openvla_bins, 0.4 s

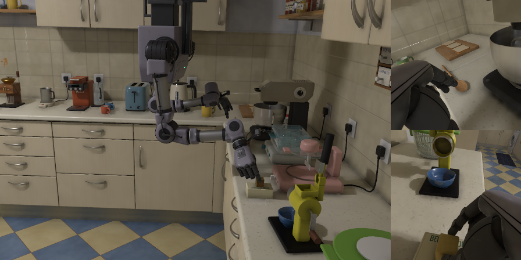R 248 192 1427, 45 87 21, -16 31 -94, 16, tips 15 23 125, 22 63 126, 5 44 74, -11 40 66, -27 37 59. L 198 -103 2141, 37 86 34, -21 44 -87, 96, tips 15 12 123, 26 -105 124, 5 -106 125, -16 -106 122, -40 -102 103. Base. Camera 1539, 2 -96 -28

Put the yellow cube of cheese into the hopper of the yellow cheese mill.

128 108 117 128 128 128 0 130 135 126 128 121 125 128 128 126 128 128 126 128 128 127 128 128 128 128 128 128 255 128 128 128 128 128 128 128 128 128 128 128 128 128 128 128 128 128 128
